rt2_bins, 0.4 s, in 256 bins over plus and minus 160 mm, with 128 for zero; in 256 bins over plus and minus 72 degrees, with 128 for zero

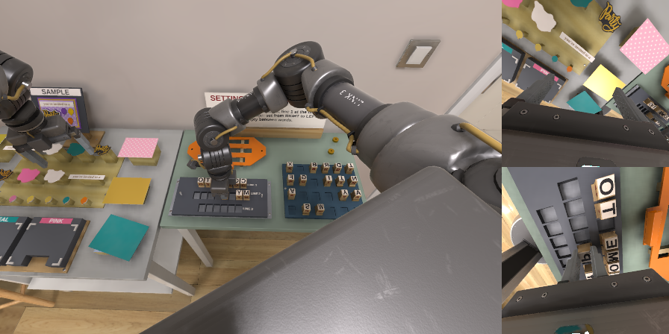R 475 -129 40, 0 0 -100, 86 -50 0, 20. L 701 236 205, 1 0 -100, -10 -100 0, 110. Base. Head -28 55. Camera 113 -34 717, 50 -27 -82, -47 -88 0

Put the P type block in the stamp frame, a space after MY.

0 128 128 125 128 128 128 255 128 128 128 128 128 128 0 128 128 128 128 128
